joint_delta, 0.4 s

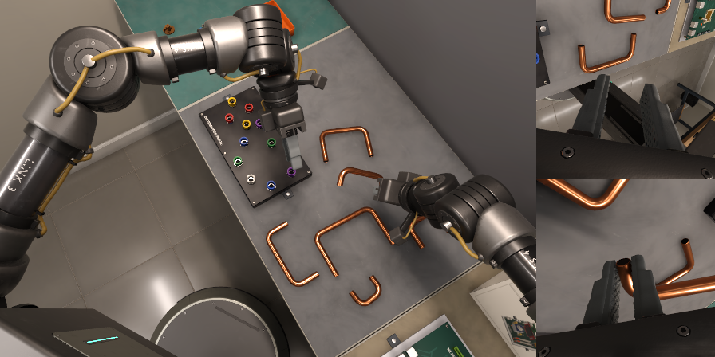R joints 102 39 -119 97 -43 5 -45, 605 -221 955, 25 34 -91, -30 92 26, 13. L joints 104 1 -112 58 -63 63 112, 544 -22 1068, -47 -46 -75, -53 -53 66, 30. Torso joints 760. Base. Camera 271 -113 1745, 30 16 -94, 44 -90 -2

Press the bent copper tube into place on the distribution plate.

R479561522657644371254488 L447539623564494360609500 B500500500
